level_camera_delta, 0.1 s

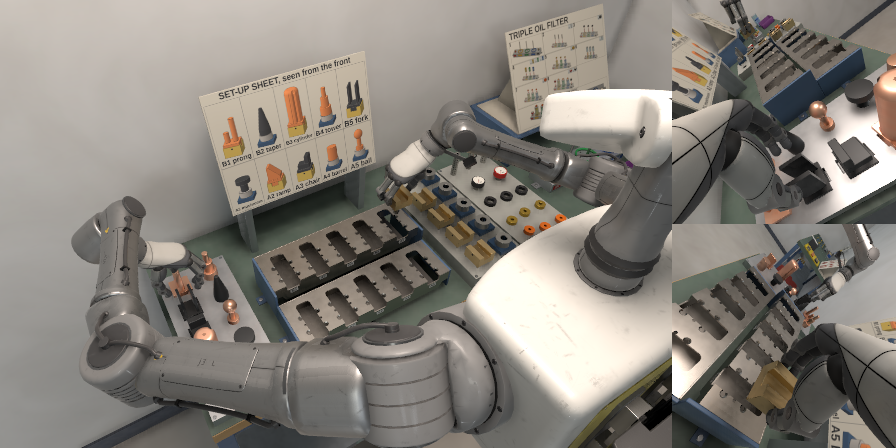R 152 810 899, -13 96 25, -87 1 -50, 46, tips 13 20 134, 25 82 135, 7 82 135, -11 47 60. L -351 884 668, 0 100 0, -86 0 -50, 48, tips 13 -19 134, 26 -83 135, 6 -83 135, -11 -43 72. Base. Camera 975, 0 71 70, 100 0 0

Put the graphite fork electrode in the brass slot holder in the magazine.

R496530488499499500485t502532491i498483496m500483495r500500500 L500500500t500500500i500500500m500500500r500500500 B500500500
